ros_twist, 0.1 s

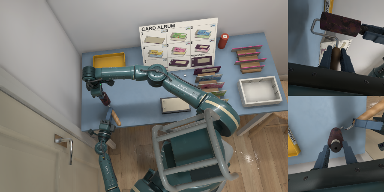R 588 -12 970, -3 0 -100, -74 67 2, 33. L 510 17 895, 47 -88 -2, 2 -1 100, 21. Base. Camera 37 161 2119, 29 -24 -93, -76 -64 -7

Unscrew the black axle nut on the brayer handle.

right_twist: {linear: {x: 0.001, y: 0.004, z: -0.006}, angular: {x: -0.09, y: -0.02, z: -2.03}}
right_gripper: {position: 0.033}
left_twist: {linear: {x: 0.000, y: 0.000, z: 0.000}, angular: {x: 0.00, y: 0.00, z: 0.00}}
left_gripper: {position: 0.000}
cmd_vel: {linear: {x: 0.000, y: 0.000}, angular: {z: 0.00}}
